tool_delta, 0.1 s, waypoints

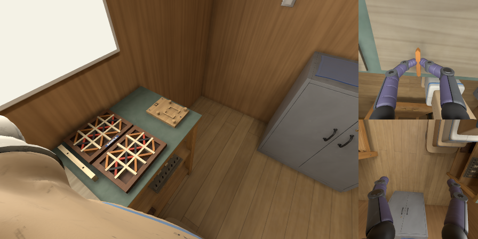R 451 348 -60, 0 100 0, -85 0 52, 126, tips 0 -74 146, 0 74 147. L -465 628 -55, -1 100 -1, 46 1 89, 3, tips 0 10 145, 0 -10 146. Base. Head 31 49. Camera 692, 0 75 66, 100 0 0

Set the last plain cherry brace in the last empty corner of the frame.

R499500500 L487580499499499493497t500472483i500540471 B500500499 E497500
